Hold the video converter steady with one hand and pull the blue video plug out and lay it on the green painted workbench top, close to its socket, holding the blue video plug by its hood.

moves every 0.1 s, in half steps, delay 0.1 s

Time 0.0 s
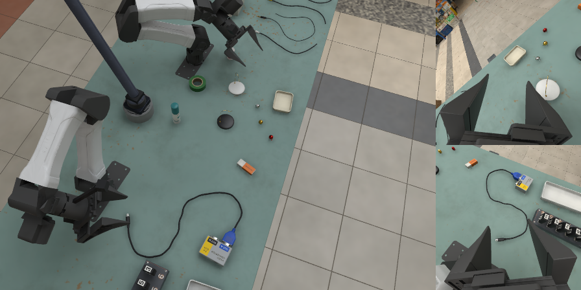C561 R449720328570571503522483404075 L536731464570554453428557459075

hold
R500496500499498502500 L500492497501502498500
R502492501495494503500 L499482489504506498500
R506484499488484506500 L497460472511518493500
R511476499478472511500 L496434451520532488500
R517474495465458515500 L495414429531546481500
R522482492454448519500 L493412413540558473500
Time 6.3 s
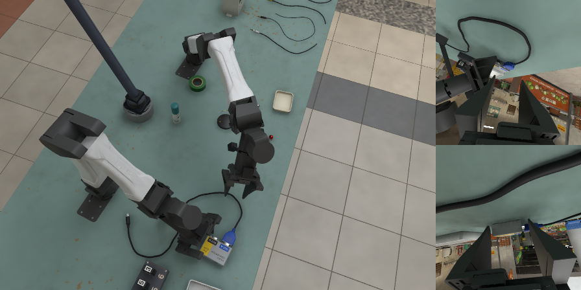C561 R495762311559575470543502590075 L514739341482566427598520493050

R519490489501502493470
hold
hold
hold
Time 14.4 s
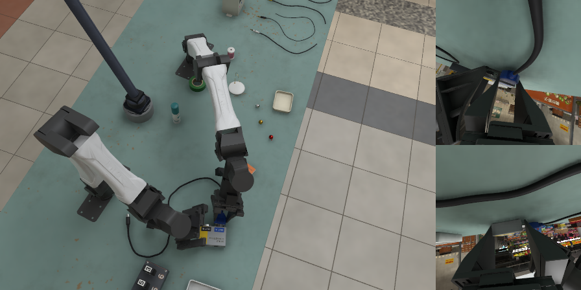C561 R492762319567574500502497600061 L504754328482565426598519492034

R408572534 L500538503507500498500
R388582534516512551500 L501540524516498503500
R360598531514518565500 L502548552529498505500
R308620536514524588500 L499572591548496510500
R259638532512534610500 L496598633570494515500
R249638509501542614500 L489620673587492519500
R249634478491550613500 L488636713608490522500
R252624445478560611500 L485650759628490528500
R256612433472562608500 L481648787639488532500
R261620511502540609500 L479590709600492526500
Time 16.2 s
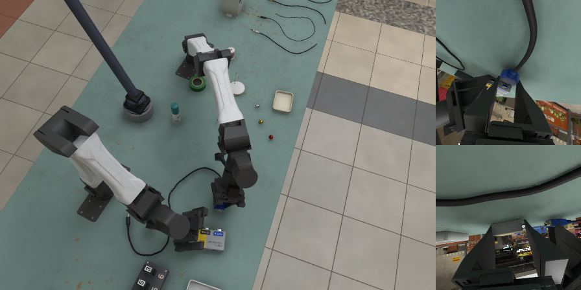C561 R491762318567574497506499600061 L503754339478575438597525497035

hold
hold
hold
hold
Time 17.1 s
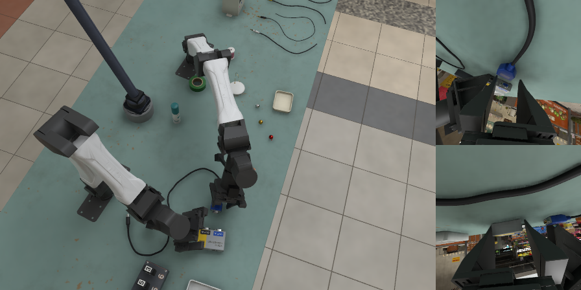C561 R492762318567574497506499600061 L503754338479575437597525497057

L494484488
L492490491494504495500
L490494497492506488500
L486496499488510477500
L482498506482512468500
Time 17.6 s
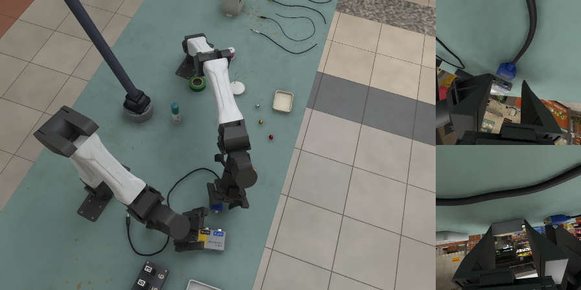C561 R492762318567574497506499600061 L503754338479575437597525497057

L482490506477514461500
L483488505474516459500
L489486501473516460500
L497486497475514464500
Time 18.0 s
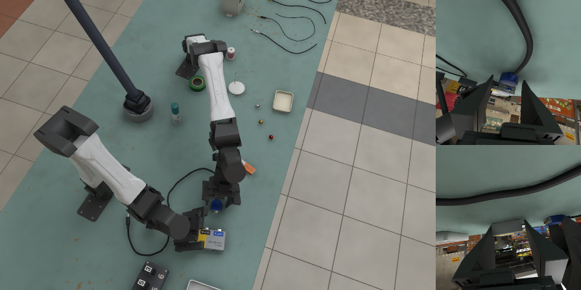C561 R492762318567574497506499600061 L500756340485573434599512490057

L501486496478510473500
L501488496
hold
L502486494490502490500
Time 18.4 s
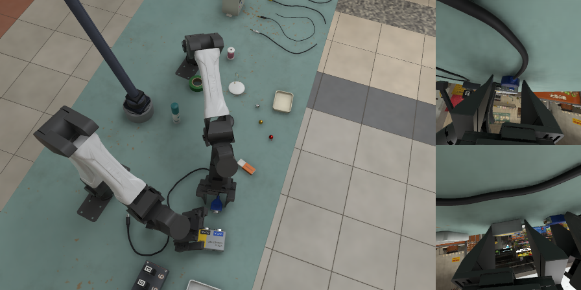C561 R492762318567574497506499600061 L500757341489570429599500485057

hold
L501486496
L501486496493502492463
hold
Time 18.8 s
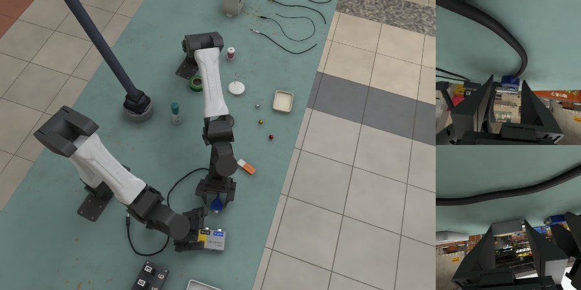C561 R492762318567574497506499600061 L500757341489569429599499485057

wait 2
R433558549519496533500
R462528526511500519500 L507478498497500497500
R492498504503504505500 L507472498498500499500
R503484497500508500500 L514480496503502500500
R509476495500510500500 L519488492504506501500
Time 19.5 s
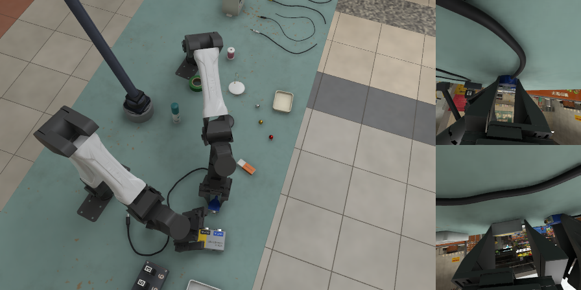C561 R492762317567574497506499600061 L500757341489569428599499484033

R517476491498514499500 L529488480504510501500
R527480486497516497500 L538494469503512500500
R532484479497520497500 L546514468506514502500
R533492475495522496500 L546534475509516502500
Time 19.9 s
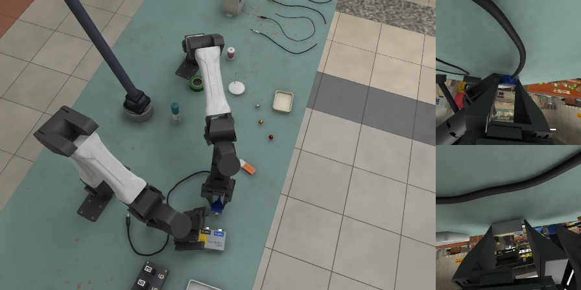C561 R492761317566575494511498599061 L504751336488567427598497482033

R525506479496522499500 L537548483513516503500
R513520484499520502500 L526556490513516503500
R499532494499516504500 L514560498513514503500
R486540502502514510500 L505562504513512503500
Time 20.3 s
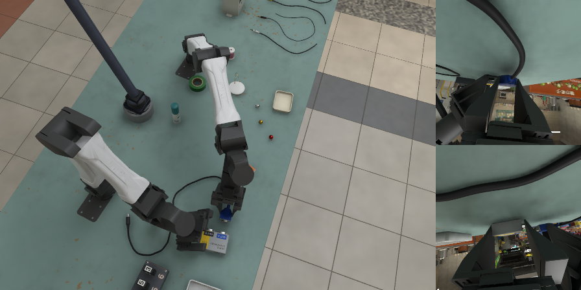C561 R494761316566575490517499599061 L509754332486568428598497478033

R478544505 L502554504509510502500
R470546509504508514500 L503542497504508501500
R468546511 L503538497502506501500
R468546511506506515500
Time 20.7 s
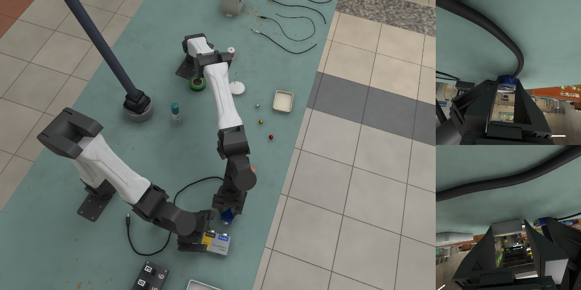C561 R495762315566574488520499598061 L510757332483569430597498475033

R468546511
hold
L500500500500500500500
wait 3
R468546511505504517511 L502502501500500500517
hold
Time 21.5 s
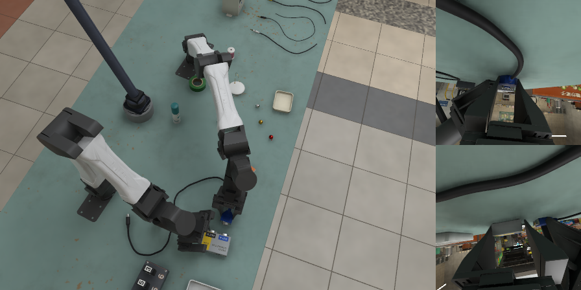C561 R495762315567574487520499598061 L510757331483569430597498474033

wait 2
R470540509 L499502502
R483510502502502507500 L497488500502502501500
R498472493498498499500 L497468497502500501500
R498436493498496496500 L496448499
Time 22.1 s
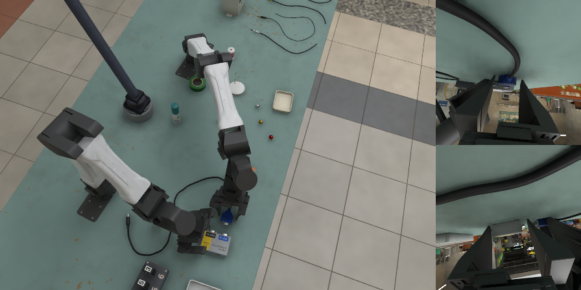C561 R495762315566574487520499598071 L510757331483569429597497474050

R491404498 L497428500
R482370501 L501420506504502501500
R473348504 L505420522509502502500
R453360517 L512418548512502504500
